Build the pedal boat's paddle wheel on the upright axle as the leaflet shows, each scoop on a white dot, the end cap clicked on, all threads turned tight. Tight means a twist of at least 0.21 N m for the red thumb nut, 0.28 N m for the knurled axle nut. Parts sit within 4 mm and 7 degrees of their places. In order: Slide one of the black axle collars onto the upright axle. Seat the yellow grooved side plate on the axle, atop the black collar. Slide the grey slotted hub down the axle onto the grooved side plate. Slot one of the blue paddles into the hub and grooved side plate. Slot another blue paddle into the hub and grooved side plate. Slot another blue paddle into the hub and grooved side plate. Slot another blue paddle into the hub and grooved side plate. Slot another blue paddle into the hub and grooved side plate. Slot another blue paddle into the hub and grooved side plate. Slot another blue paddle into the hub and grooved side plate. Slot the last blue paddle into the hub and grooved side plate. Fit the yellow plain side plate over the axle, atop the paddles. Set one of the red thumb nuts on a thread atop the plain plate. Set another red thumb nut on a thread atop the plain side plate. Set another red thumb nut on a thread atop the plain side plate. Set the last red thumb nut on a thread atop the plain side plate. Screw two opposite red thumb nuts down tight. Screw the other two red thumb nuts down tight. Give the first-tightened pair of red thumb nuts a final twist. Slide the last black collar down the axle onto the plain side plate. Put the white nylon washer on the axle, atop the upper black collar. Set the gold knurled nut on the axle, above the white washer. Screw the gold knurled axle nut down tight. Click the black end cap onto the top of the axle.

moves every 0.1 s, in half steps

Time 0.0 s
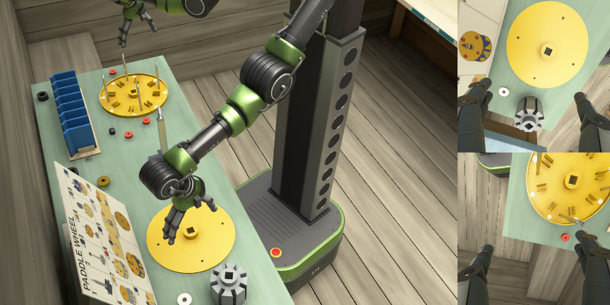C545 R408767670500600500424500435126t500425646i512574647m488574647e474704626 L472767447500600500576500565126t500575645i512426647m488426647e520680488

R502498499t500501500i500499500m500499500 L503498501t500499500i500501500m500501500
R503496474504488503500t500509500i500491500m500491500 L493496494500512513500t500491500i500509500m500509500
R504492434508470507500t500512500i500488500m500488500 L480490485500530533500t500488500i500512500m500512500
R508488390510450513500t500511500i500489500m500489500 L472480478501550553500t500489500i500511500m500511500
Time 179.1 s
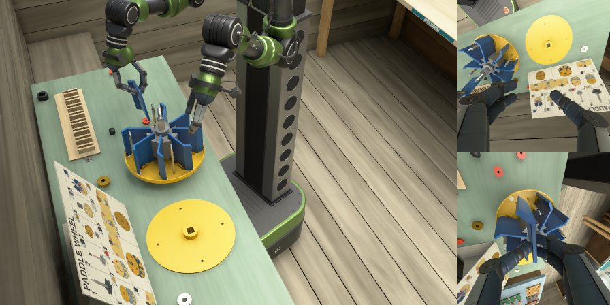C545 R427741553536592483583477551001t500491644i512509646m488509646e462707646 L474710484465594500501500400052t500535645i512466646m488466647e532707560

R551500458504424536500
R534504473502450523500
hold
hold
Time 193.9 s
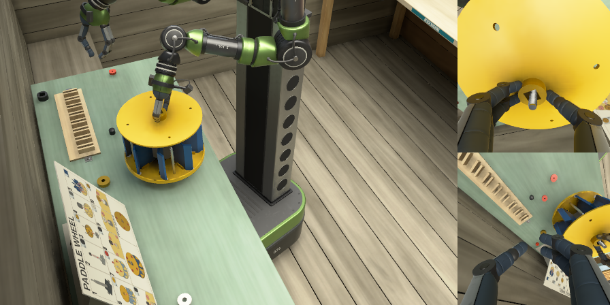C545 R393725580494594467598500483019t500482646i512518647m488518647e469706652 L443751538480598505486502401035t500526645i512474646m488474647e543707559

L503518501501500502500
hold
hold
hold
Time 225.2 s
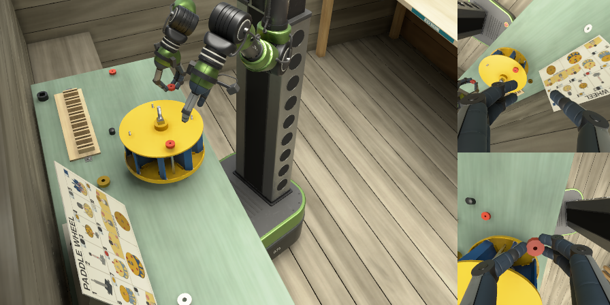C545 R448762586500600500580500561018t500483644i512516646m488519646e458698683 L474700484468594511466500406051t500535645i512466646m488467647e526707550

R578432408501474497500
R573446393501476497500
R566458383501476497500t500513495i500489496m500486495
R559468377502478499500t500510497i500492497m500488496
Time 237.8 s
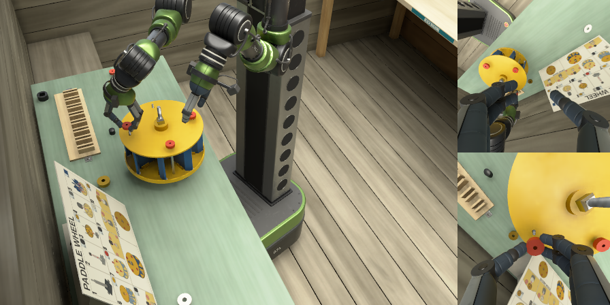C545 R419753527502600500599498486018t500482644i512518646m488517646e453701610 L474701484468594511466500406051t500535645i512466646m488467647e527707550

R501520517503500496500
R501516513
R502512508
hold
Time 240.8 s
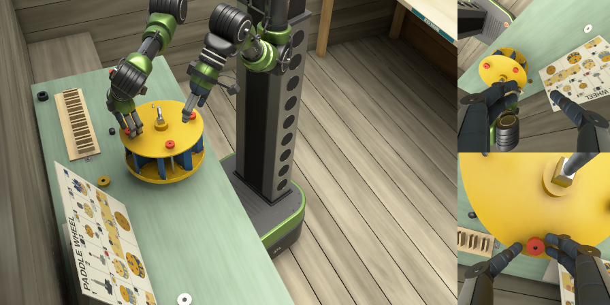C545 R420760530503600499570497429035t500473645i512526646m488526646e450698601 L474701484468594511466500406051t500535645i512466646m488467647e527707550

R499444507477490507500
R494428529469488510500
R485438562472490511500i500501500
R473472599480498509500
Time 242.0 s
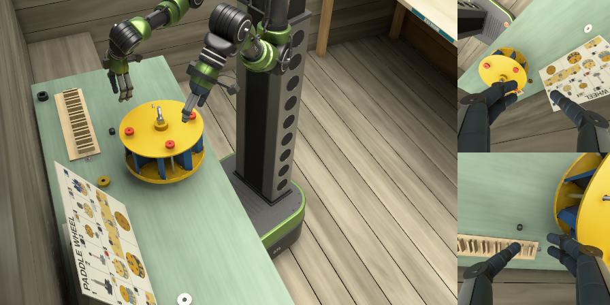C545 R405762577493599486559492420041t500470646i512529646m488529646e462707646 L474700484468594511466500406051t500535645i512466646m488467647e526707550

R459548643507538497500
R459548643509542496500
R459548643509544496500
R461548642509548496500
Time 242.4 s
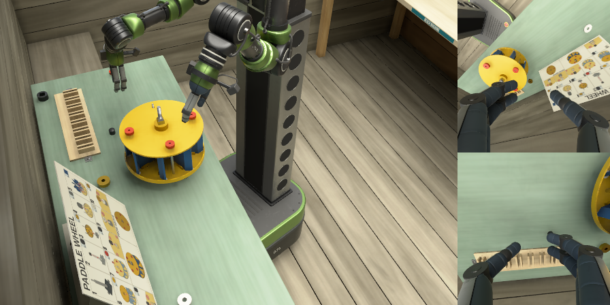C545 R398770601494599491539494408041t500470646i512529646m488529646e468707651 L474701484468594511466500406051t500535645i512466646m488467647e526707550

R459548643507550497500
R459548643505554496500
R459548643505554496500
R459548643505556496500
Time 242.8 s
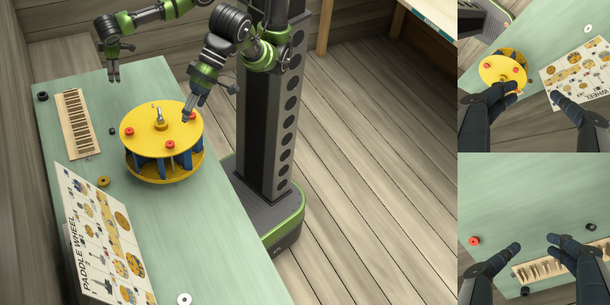C545 R391778624495600495511496401041t500470646i512529646m488529646e471707648 L474701484468594511466500406051t500535645i512466646m488467647e526707550

R457546644505556496500
R457548644505556496500
R458548646504554494500
R461552638504548494500
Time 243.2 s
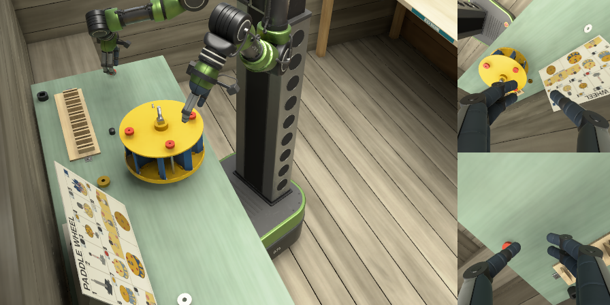C545 R384786648497600498479497402041t500470646i512529646m488529646e464707643 L474701484468594511466500406051t500535645i512466646m488467647e526707550

R465558623504540494500
R475554592502530495500
R485534553
hold
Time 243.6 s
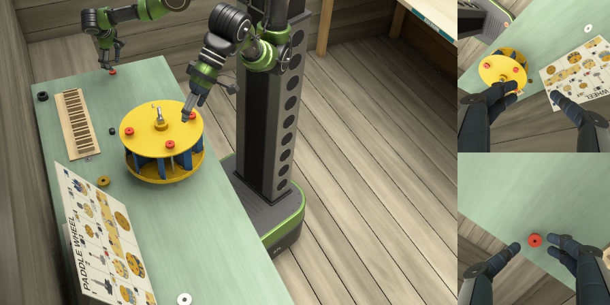C545 R379795665500600498461498408041t500470646i512529646m488529646e452707643 L474700484468594511466500406051t500535645i512466646m488467647e526707550

R501502506503502501500
hold
hold
R496502495
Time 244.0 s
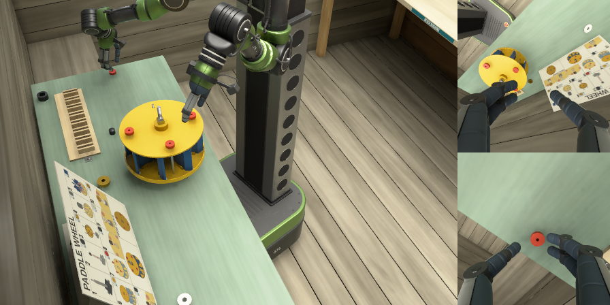C545 R379795665500600499460499408041t500470646i512529646m488529646e451707643 L474700484468594511466500406051t500535645i512466646m488467647e526707550

R492510493503500501500
R492528493
R497546495t500502500i500498500m500498500
R501544497t500504499
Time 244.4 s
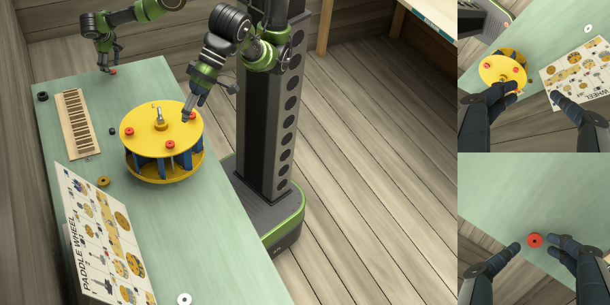C545 R378799664500600500460500408041t500471646i512529646m488529646e449707643 L474701484468594511466500406051t500535645i512466646m488467647e526707550

R502530499t500501500
R501514502t500503500i500498500m500498500
Rt500499500i500499500m500500501
Rt500499500i500500501
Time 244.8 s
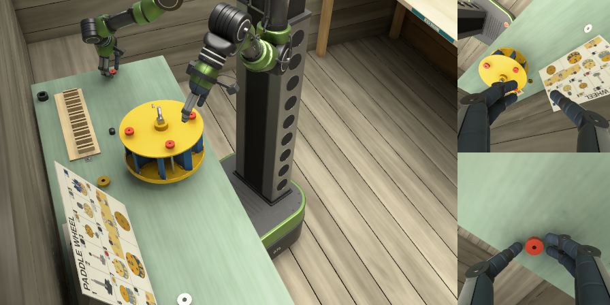C545 R378803664500600500460500408036t500473645i512527646m488527646e447707643 L474700484468594511466500406051t500535645i512466646m488467647e526707550

Rt500504500i500496500m500497500
Rt500511500i500488500m500488500
Rt500511501m500488500
Rt500504499i500495499m500495499
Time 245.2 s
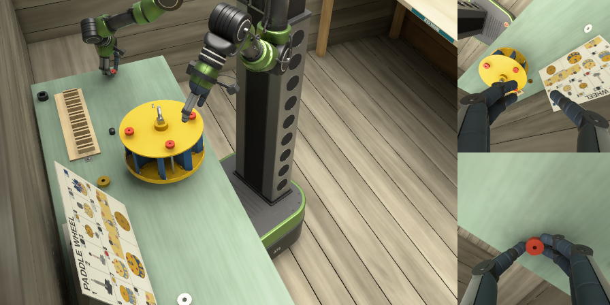C545 R378803664500600500460500408021t500481646i512518647m488519647e447707643 L474701484468594511466500406051t500535645i512466646m488467647e526707550

Rt500510496i500492497m500492497
Rt500517492i500487495m500487495
Ri500487495m500487495
Ri500487495m500487495
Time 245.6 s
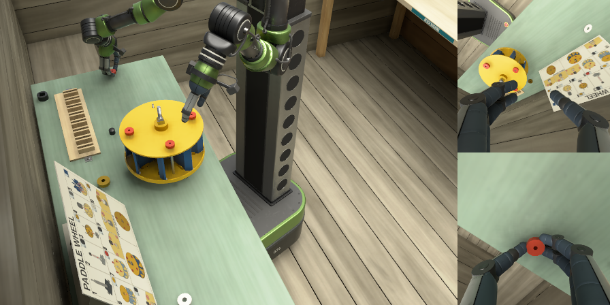C545 R378804664500600500460500408018t500483644i512517646m488518646e447707643 L474700484468594511466500406051t500535645i512466646m488467647e526707550

Rt500516494i500485495m500485495
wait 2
R508476485500490500500
R519452465500480500500
R537436432500462500500
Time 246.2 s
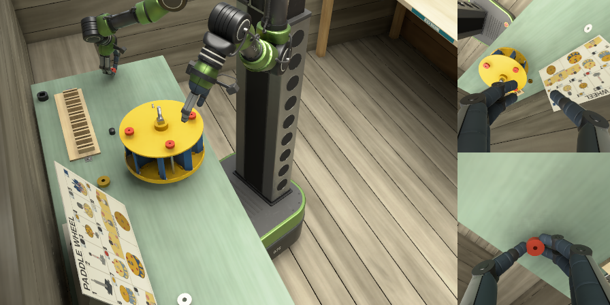C545 R379799661500600501466500406017t500483644i512517646m488518646e450707643 L473700484468594511466500406051t500535645i512466646m488467647e526707550

R551432405500446500500
R564434386498434501500
R569436379498430501500
R570438376497428499500
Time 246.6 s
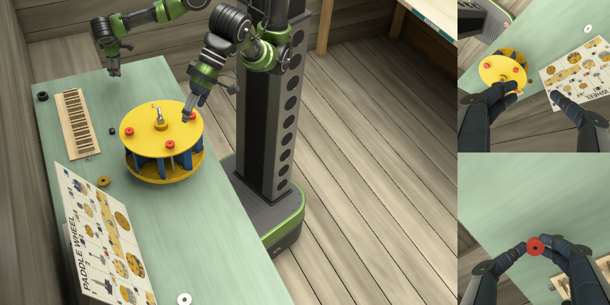C545 R389788643499600501501501400017t500483644i512517646m488518646e467707644 L474701484468594511466500406051t500535645i512466646m488467647e526707550

R568440377497428499500
R567442375497426499500
R567442375497426499500
R569442375497426499500
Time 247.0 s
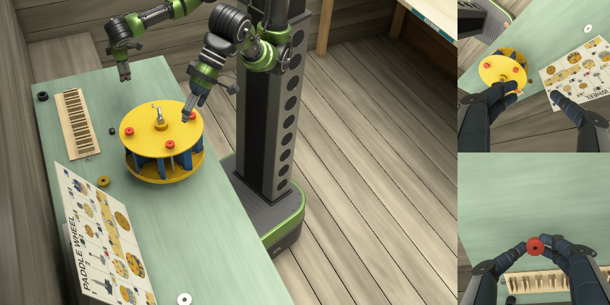C545 R400779622499600501542501409017t500483644i512517646m488518646e476705653 L474701484468594511466500406051t500535645i512466646m488467647e526707550

R569440375497426499500
R571440374497428499500
R571440374496428497500
R569440375496428497500
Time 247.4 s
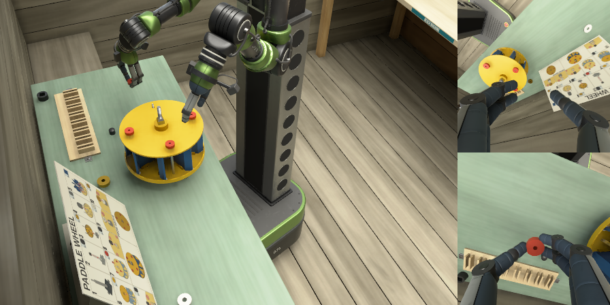C545 R411769601499600500575500433017t500483644i512517646m488518646e473705661 L474701484468594511466500406051t500535645i512466646m488467647e526707550

R569442375498426496500
R569442375499426498500
R571440374499426498500
R571440374499426498500
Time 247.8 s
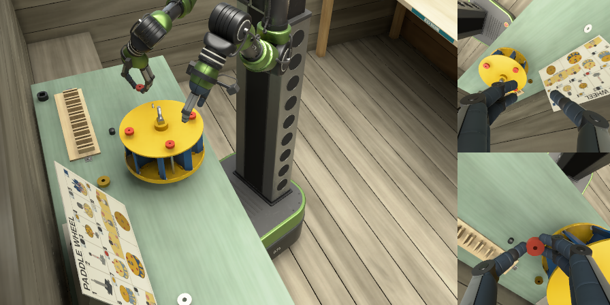C545 R422759581500600500595500470017t500483644i512517646m488518646e465706659 L474701484468594511466500406051t500535645i512466646m488467647e526707550

R569442375496428497500
R565454383496432497500
R556468398499442498500
R539482433499460498500
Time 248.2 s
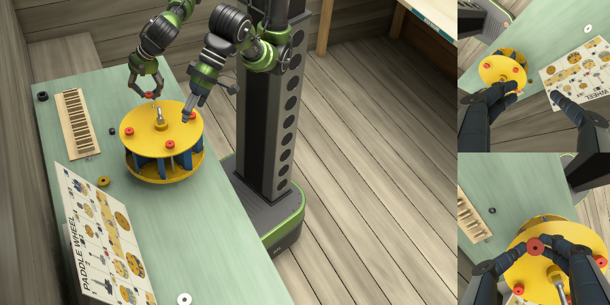C545 R432752562501600500600499506017t500483644i512517646m488518646e460707649 L474701484468594511466500406051t500535645i512466646m488467647e526707550

R521492466
hold
hold
R501498502
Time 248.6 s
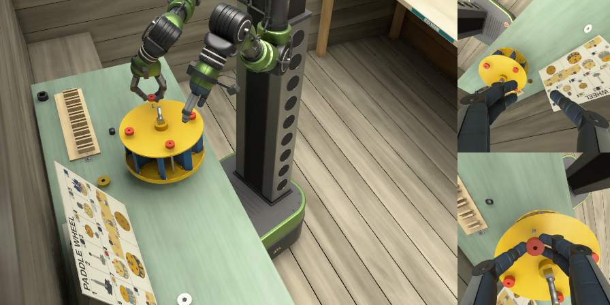C545 R434752559501600500599499512017t500483644i512517646m488518646e460707646 L474701484468594511466500406051t500535645i512466646m488467647e526707550

hold
R500502504
R500510509
R498518514501502497500
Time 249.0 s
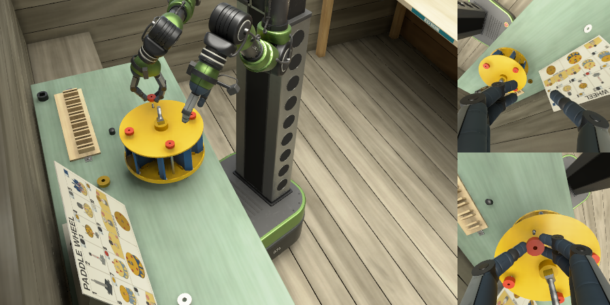C545 R434753560502600500599499512017t500483644i512517646m488518646e460707647 L474701484468594511466500406051t500535645i512466646m488467647e526707550

R499522516503502496500
R499520516
R501516511
R501510506
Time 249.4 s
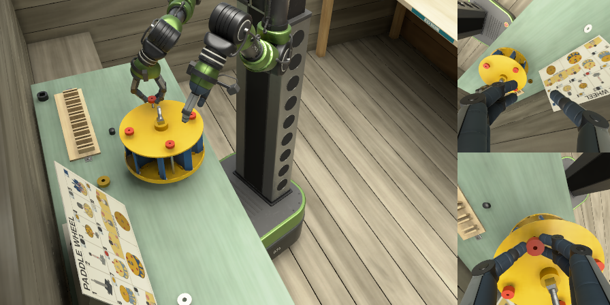C545 R434756562503600501599497511017t500483644i512517646m488518646e460707648 L474701484468594511466500406051t500535645i512466646m488467647e526707550

hold
hold
hold
R501504502
R499508503
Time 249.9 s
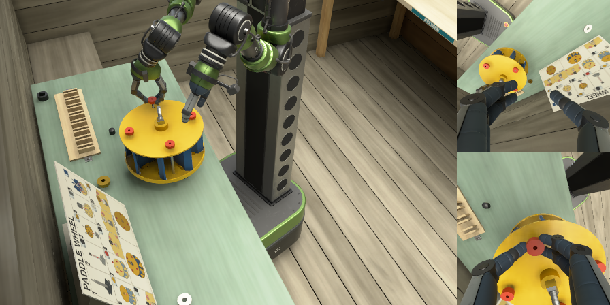C545 R434757562503600501599497511017t500483644i512517646m488518646e460707648 L474701484468594511466500406051t500535645i512466646m488467647e526707550

R499514503
R501514502
R501510502
hold
